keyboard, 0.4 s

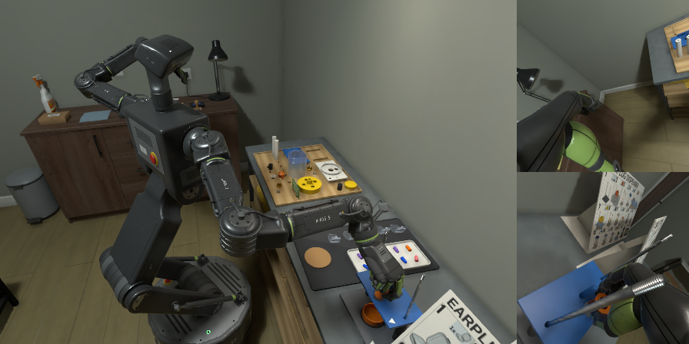R 299 675 473, -1 100 -8, 59 -6 -81, 19, tips 16 30 124, 23 65 125, 6 64 125, -10 43 56, -22 41 51. L -428 430 1475, 0 100 0, -73 0 -68, 96, tips 15 12 123, 21 -106 124, 4 -106 125, -13 -107 122, -28 -104 102. Base. Camera 815, -1 55 84, 100 3 0

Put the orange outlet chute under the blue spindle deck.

R> f7 w1 k1 x15
